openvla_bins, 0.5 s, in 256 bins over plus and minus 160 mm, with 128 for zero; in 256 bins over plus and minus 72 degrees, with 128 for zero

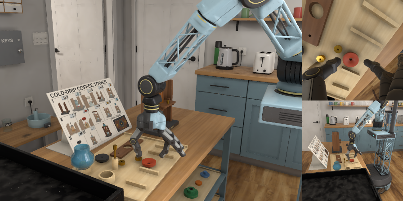R -2 208 1083, -2 96 27, 100 2 -1, 67, tips 0 -46 176, 30 124 157, 0 44 178, -30 124 157. Camera 1358, 1 -96 -28

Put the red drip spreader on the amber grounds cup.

129 131 127 128 130 128 114 128 128 128 128 128 128 128 128 128 128 128 128
